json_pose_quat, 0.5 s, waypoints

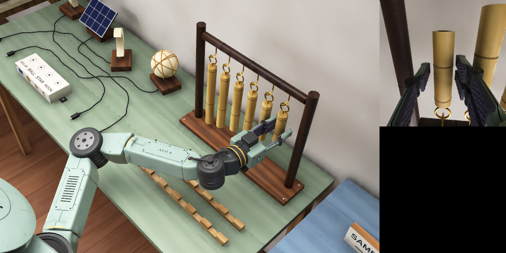R 866 -255 229, 96 -29 0, 29 96 0, 40. Camera 35 -533 1141, 56 39 -73, 58 -82 0
{"arm": {"position": [0.866, -0.255, 0.229], "rotation": [0.698, 0.104, 0.701, -0.105], "gripper": 0.040}}

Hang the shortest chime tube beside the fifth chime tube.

{"arm": {"position": [0.793, -0.232, 0.230], "rotation": [0.699, 0.104, 0.700, -0.105]}}
